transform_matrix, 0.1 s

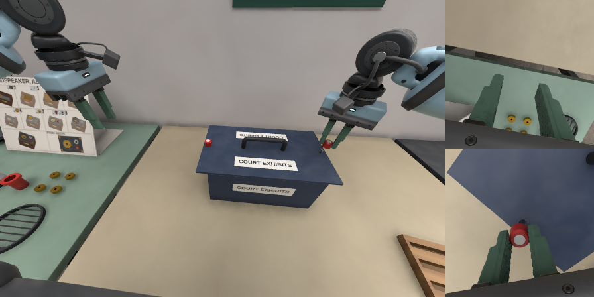R 543 -255 1039, 0 -1 -100, 55 84 -1, 21. L 498 344 1101, 0 0 -100, -100 1 0, 38. Base. Head 6 43. Camera 201 8 1305, 73 7 -68, 10 -100 0
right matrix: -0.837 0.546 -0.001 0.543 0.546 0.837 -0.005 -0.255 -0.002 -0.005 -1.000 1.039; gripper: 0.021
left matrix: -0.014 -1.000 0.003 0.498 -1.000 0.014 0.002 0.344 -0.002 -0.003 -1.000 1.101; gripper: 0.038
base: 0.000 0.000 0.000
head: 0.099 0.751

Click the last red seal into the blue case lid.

right matrix: -0.838 0.546 0.003 0.547 0.546 0.838 -0.005 -0.252 -0.005 -0.003 -1.000 1.037; gripper: 0.009
left matrix: -0.013 -1.000 0.003 0.498 -1.000 0.013 0.001 0.344 -0.001 -0.003 -1.000 1.101
head: 0.098 0.751
